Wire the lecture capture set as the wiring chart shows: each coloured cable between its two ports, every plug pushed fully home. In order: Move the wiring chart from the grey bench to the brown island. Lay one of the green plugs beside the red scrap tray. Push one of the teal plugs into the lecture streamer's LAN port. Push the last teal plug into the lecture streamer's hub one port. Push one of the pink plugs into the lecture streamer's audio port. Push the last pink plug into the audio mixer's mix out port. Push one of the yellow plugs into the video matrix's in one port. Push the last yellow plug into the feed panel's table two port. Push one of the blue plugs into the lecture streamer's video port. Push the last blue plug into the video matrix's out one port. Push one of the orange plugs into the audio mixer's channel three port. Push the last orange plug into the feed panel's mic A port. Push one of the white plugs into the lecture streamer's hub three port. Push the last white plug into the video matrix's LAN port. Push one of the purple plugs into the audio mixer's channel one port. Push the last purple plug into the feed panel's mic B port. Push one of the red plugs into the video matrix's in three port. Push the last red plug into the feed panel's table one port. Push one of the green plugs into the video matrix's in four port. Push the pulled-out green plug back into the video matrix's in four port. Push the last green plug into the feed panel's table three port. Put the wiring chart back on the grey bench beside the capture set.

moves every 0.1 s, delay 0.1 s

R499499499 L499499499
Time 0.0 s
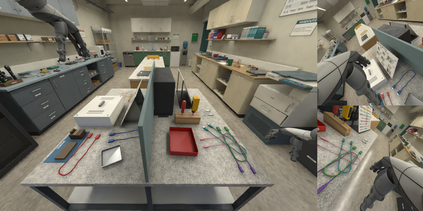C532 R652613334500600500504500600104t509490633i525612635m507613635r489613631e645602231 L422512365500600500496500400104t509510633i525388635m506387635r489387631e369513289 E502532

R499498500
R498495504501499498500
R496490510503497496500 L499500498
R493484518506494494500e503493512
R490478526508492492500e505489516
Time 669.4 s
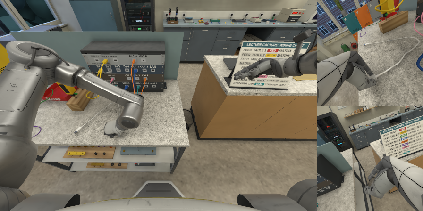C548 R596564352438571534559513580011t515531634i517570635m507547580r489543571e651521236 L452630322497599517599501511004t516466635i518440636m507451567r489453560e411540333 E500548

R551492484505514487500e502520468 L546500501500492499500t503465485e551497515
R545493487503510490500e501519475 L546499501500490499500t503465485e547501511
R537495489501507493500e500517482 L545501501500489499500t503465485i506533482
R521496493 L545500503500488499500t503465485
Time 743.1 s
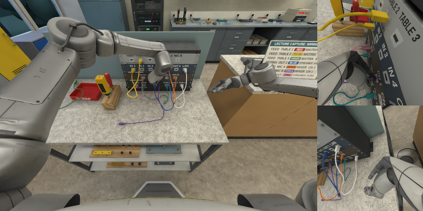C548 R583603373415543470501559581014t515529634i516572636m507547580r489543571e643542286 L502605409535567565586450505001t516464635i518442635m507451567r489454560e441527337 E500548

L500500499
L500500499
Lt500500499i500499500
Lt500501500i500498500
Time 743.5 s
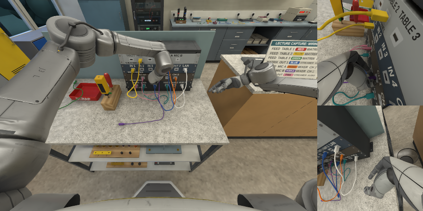C549 R583603372415543470501559581014t515529634i516572636m507547580r489543571e643541284 L502605407535567565587450505004t516466635i518440636m507451567r489454560e441527335 E500548

L499498498500501500500t499504499i499492499m500500502r500501502
L499499498499502500500t499506499i498489499m500501505r500501506
L498499498499503499500t500503500i499491500m500503506r500501507
L498500497499504499500t500500501i499496501m500500506r500501506
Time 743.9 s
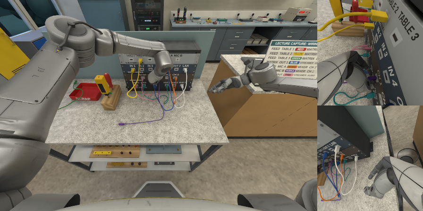C549 R583603372415543470501559581014t515529634i516572636m507547580r489543571e643541284 L502605407536568564587450504013t515471634i517432635m507452571r489455564e440527336 E500548

L498499497499504500500m500500503r500501505
L498499497499504500500t500498500m500500502r500501504
Lm500500502r500501503
Lm500500502
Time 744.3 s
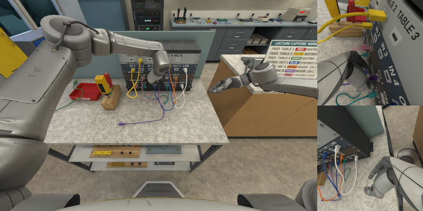C549 R583603372415543470501559581014t515529634i516572636m507547580r489543571e643541284 L502605407540568561586450499012t515469635i516429636m507453576r489456571e437526335 E500548

Lm500500502
Lt500497500i500504500m499500504
Lt501495500i501506500
Lt501495500i501506500
Lt501497500i501506500
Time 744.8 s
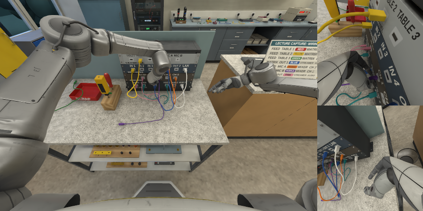C549 R583603372415543470501559581014t515529634i516572636m507547580r489543571e643541284 L502605407540568561586450499007t516466635i517434636m506453580r489457571e437526335 E500548

Lt500500499i500506500
Lt500501500i500506500
Li501507500
Lt500497500i500504499
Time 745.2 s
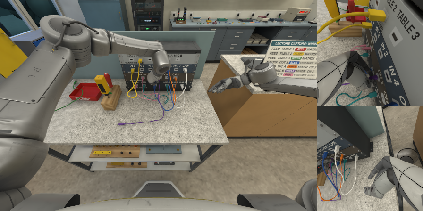C549 R583603372415543470501559581014t515529634i516572636m507547580r489543571e643541284 L502605407540568561586450499004t516467634i517440636m506453580r489457571e437526335 E500548

Lt501489497i502509496m500500498r500500498
Lt502482495i503514494m501500496r500500497
Lt502481494i503516493r500500497
Lt502482494i503517493m500500497r500500497
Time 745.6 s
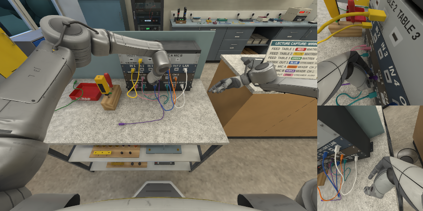C549 R583603372415543470501559581014t515529634i516572636m507547580r489543571e643541284 L502605407540568561586450499001t516465634i519442636m507453577r489457569e437526335 E500548

Lt502482494i502517493m500500497r500500497
Lt502483494m500500497r500500497
Lt502483495m500500497r500499497
Lt502482494m500500497r500499497
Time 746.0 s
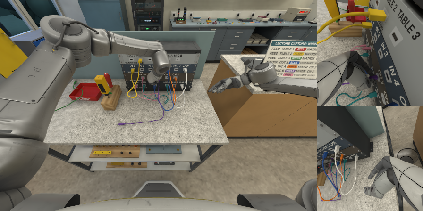C549 R583603372415543470501559581014t515529634i516572636m507547580r489543571e643541284 L502605407540568561586450500001t516464634i518442635m507453574r489457566e437526335 E500548

Lt502482494m500500497r500499497
Lt502482494m500500497r500499497
Lt502482494m500500497
Lt502482494m500499498r500499498
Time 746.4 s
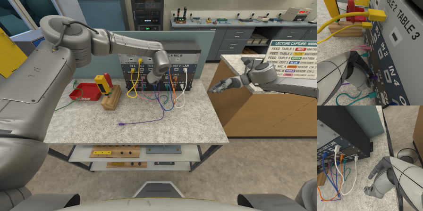C549 R583603372415543470501559581014t515529634i516572636m507547580r489543571e643541284 L502605407540568561586450499001t516464634i518442635m507453570r489455562e437526335 E500548

Lt502482494m500499498r500499499
Lt502482494m500499499
Lt502482494
L499499499t503476491i505523490
L499499500t504468486i506530484
L499499501t504468486
L499499503t504467486i506531484
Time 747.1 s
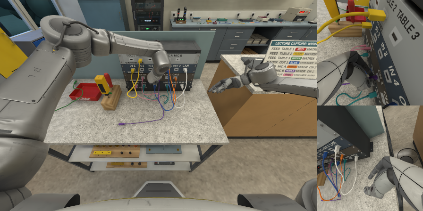C549 R583603372415543470501559581014t515529634i516572636m507547580r489543571e643541284 L502605407540568561586450500001t516464634i518442635m507452568r489454560e438526336 E500548

L499499504t504468486
L499500504t504468486
L499500505t504468486
L499499505t504468486i506532483
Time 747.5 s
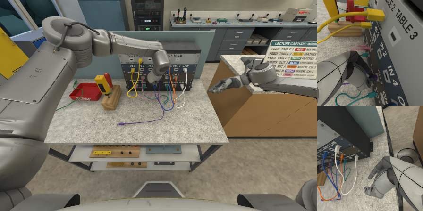C548 R583603373415543470501559581014t515529634i516572636m507547580r489543571e643541285 L502605408540568561586450500000t516463634i518442636m507452568r489454560e438527336 E500548

L499499506t504468486
Lt504468486
L499500505t504468486i506531483
Lt504468486
Lt504468486
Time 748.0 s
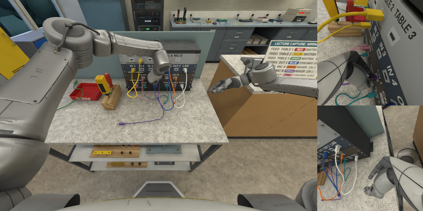C548 R583603373415543470501559581014t515529634i516572636m507547580r489543571e643541285 L502605408540569561586450500000t516463634i518442636m507452568r489454560e438527336 E500548

Lt504468486
Lt504468486
Lt504468486
Lt504468486
R497493499 Lt502480493i504520492
R491478497 L499499502t500497499i500503499
R482463494502499499500 L499499500t500501500i500499500
R472454491505498498500
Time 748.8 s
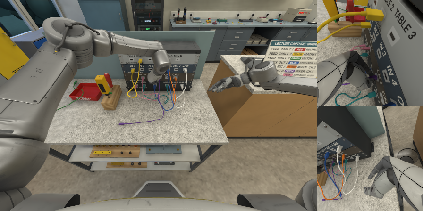C548 R581599372415543470501559581014t515529634i516572636m507547580r489543571e643540284 L502605408540568561587450499001t516464634i517441636m507452568r489454560e438527336 E500548

R463449487507498497500 L496495495t500501500i500500499
R456450483508497496500e498473494 L489483484500501500500i500499500
R450455480508497496500e495474499 L479471473500503502500t500503500i500496500
R445461479508497497500e492478505 L469462465500506504500t499506500i499490500m500499503r500502504
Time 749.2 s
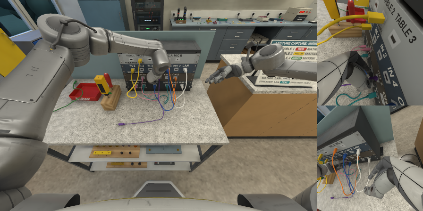C549 R567580367417549472501551586014t515529634i516572636m507547580r489543571e643529279 L500603405540568561587450499004t516466634i517440635m507452568r489454560e435524334 E500548

R441470478508498497500e490480509 L463460462500508505500t499505500m500500505r500501506
R439480478508498497500e485481516 L458461462501509506500t500501500m500503507r500501506
R437489478508498496500 L453464463501509507500t500498500m500502507r500501506
R437498478508498496500 L449467465500509507500m500499504r500501505e450472467
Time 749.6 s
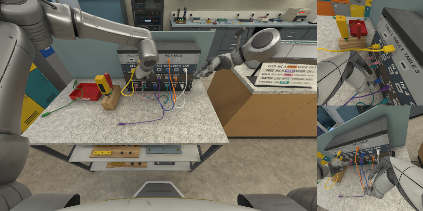C549 R541568359421557476501539592014t515529634i516572636m507547580r489543571e638517284 L484585389542570558589457487013t515471634i517430635m507453574r489455566e412506324 E500548

R437506478508498496500 L446470466500509507500m500499504r500501504e448476462
R438515478508498496500 L443473468501510507500e447483458
R441522478508499496500e446462537 L443477470502510506500e445490454
R448527480507499496500e445472538 L445480473501509506500m499500501e449496453
